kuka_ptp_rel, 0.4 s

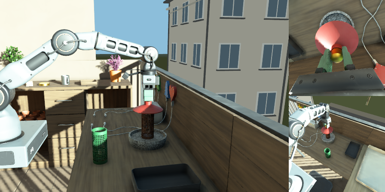R joints -10 47 57 0 76 -165, 640 102 218, 0 0 -100, 8 100 0, 29. Torso joints 482. Camera 474 -942 456, 14 97 -22, 99 -14 1

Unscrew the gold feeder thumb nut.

PTP_REL {A1 0.01, A2 -0.08, A3 0.12, A4 0.00, A5 -0.05, A6 -0.01}
GRIP(40.5)
